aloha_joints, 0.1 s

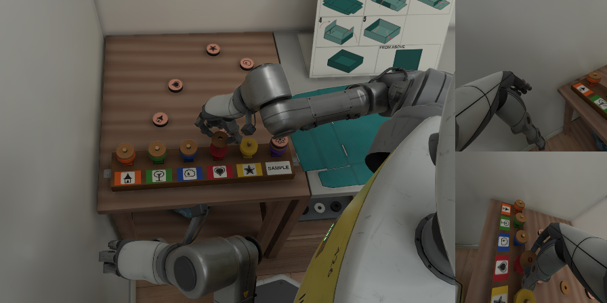R joints -2 49 -30 141 21 -84 50, 418 -278 887, -14 3 -99, 99 7 -13, 21, tips 15 24 123, 17 74 123, 7 49 69, -11 46 61. L joints 2 7 -56 133 -34 -105 80, 410 46 926, 19 -29 -94, -86 -51 -2, 104, tips 9 10 133, 25 -112 135, 6 -113 135, -11 -113 131. Torso joints 792. Base. Camera 202 209 1718, 19 -48 -86, -88 -47 7
[0.031, 0.122, -0.984, 2.330, -0.585, -1.828, 1.390, 1.00, 0.009, 0.010, 0.133, 0.025, -0.112, 0.135, 0.006, -0.113, 0.135, -0.011, -0.113, 0.131, -0.030, 0.862, -0.516, 2.467, 0.360, -1.472, 0.870, 0.20, 0.015, 0.024, 0.123, 0.017, 0.074, 0.123, 0.007, 0.049, 0.069, -0.011, 0.046, 0.061, 0.792, 0.000, 0.000, 0.000]

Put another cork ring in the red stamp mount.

[0.030, 0.122, -0.984, 2.329, -0.585, -1.828, 1.390, 1.00, 0.009, 0.010, 0.133, 0.025, -0.112, 0.135, 0.006, -0.113, 0.135, -0.011, -0.113, 0.131, -0.044, 0.850, -0.529, 2.430, 0.337, -1.434, 0.857, 0.05, 0.016, 0.033, 0.121, 0.018, 0.066, 0.121, 0.007, 0.049, 0.069, -0.011, 0.046, 0.061, 0.792, 0.000, 0.000, 0.000]
